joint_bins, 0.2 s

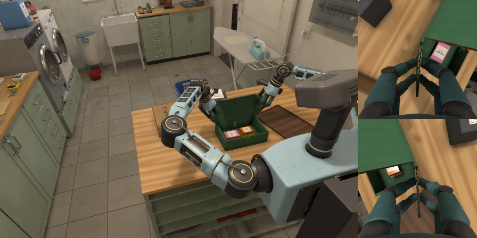R joints 105 42 -99 83 -69 72 -118, 572 -145 1039, 15 35 -93, 92 -40 0, 0, tips 18 -8 131, 19 6 130, -19 7 131, -19 -6 130. L joints 105 39 -99 81 -67 73 -115, 573 133 1037, 13 -36 -93, -90 -43 4, 0, tips 18 8 131, 19 -7 130, -19 -8 131, -19 6 131. Torso joints 683. Base. Camera -305 473 1756, 78 -14 -62, -24 -97 -8

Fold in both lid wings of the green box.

129 134 126 137 134 120 177 1 128 129 128 128 128 128 128 128 128 128 129 128 127 135 128 138 133 119 172 0 128 126 127 128 130 127 128 131 126 128 125 126 128 128 128 128
